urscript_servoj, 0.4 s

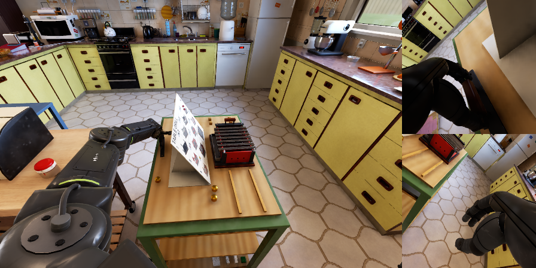R joints 103 87 -115 130 73 -38 15, 432 -260 214, 9 6 -99, 81 57 11, 28, tips 12 19 104, 20 59 105, 5 60 105, -9 34 55, -18 32 50. L joints 63 58 -92 39 71 -30 46, 553 643 49, 3 2 -100, -70 -71 -3, 64, tips 12 0 104, 20 -76 105, 5 -78 105, -8 -34 55, -18 -33 50. Torso joints 734. Base. Head 36 38. Camera 123 51 656, 63 46 -62, 59 -81 0
servoj([1.7939, 1.5109, -2.0001, 2.2722, 1.2699, -0.6638, 0.2546]) # right
rq_move(167) # right
set_thumb([0.012, 0.019, 0.104]) # right
set_index([0.020, 0.059, 0.105]) # right
set_middle([0.005, 0.060, 0.105]) # right
set_ring([-0.009, 0.034, 0.055]) # right
set_little([-0.018, 0.032, 0.050]) # right
servoj([1.1036, 1.0187, -1.6097, 0.6855, 1.2453, -0.5280, 0.7943]) # left
rq_move(53) # left
set_thumb([0.012, 0.000, 0.104]) # left
set_index([0.020, -0.076, 0.105]) # left
set_middle([0.005, -0.078, 0.105]) # left
set_ring([-0.008, -0.034, 0.055]) # left
set_little([-0.018, -0.033, 0.050]) # left
set_torso([0.734])
set_base([0.000, 0.000, 0.0000])
set_head([0.6299, 0.6675])

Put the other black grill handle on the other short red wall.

set_little([-0.018, 0.033, 0.049]) # right
servoj([1.1035, 1.0199, -1.6104, 0.6881, 1.2431, -0.5279, 0.7973]) # left
rq_move(109) # left
set_thumb([0.013, -0.010, 0.105]) # left
set_index([0.020, -0.071, 0.106]) # left
set_middle([0.005, -0.072, 0.105]) # left
set_ring([-0.009, -0.033, 0.054]) # left
set_little([-0.018, -0.033, 0.049]) # left
set_base([0.000, 0.000, -0.0002])
set_head([0.6271, 0.6684])
